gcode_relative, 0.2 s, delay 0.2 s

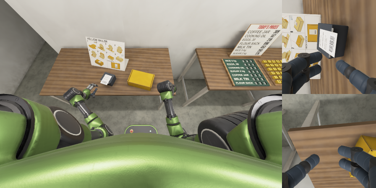R 455 -221 167, 34 0 -94, 0 100 0, 30, tips 0 -24 145, 12 23 146, -12 23 146. L 490 412 153, 80 -29 -52, -49 17 -85, 22, tips 0 20 146, 12 -19 147, -12 -19 147. Base. Head 0 66. Camera 91 0 910, 41 0 -91, 0 -100 0

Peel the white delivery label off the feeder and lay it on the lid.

T2 G91 G1 X17.1 Y-7.5 Z-20.0 A-1.1 B-3.1 C-0.1 S15.3
T2 M100 (thumb) 0.0 -0.3 0.6
T2 M100 (index) 0.0 0.3 0.5
T2 M100 (middle) 0.0 0.3 0.5
